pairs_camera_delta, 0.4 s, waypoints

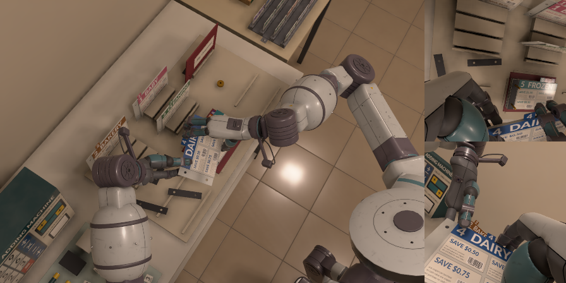R -19 -5 1311, -45 26 85, -86 -37 -35, 105, tips 21 -4 154, 30 121 155, 6 121 154. L -83 64 1261, 90 -9 42, 38 -28 -88, 16, tips 21 -40 153, 30 -76 154, 5 -77 155. Base. Camera 1386, 9 -41 -91

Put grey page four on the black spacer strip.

R: position x=+0 y=+0 z=+0 grip=-15 thumb thumb_x=+1 thumb_y=+11 thumb_z=+2 index index_x=-1 index_y=-10 index_z=+2 middle middle_x=+0 middle_y=-1 middle_z=+0 | L: position x=-25 y=+4 z=-12 rotation rx=+0.7 ry=-1.0 rz=+1.1 grip=-1 thumb thumb_x=+0 thumb_y=+0 thumb_z=+0 index index_x=+0 index_y=+0 index_z=+0 middle middle_x=+1 middle_y=+1 middle_z=-1 | base forward=+0 left=+0 turn_left=+0.0
